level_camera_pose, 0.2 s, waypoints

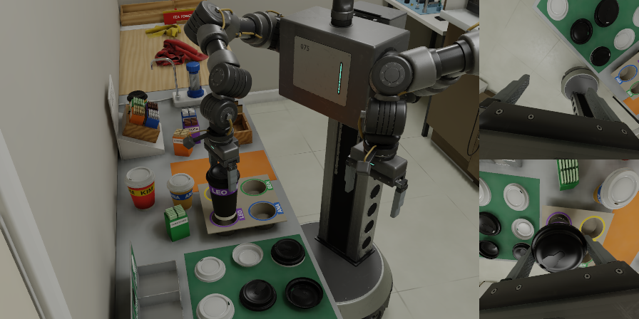R -70 767 1023, 0 100 0, -51 0 86, 91. L 271 672 804, 0 100 0, -66 0 75, 110. Base. Camera 955, -2 57 82, 100 3 0
R482692506500600500449500586091 L568668451500600500434500575110 B500500500

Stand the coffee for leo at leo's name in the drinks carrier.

R482702505500600500449500586089
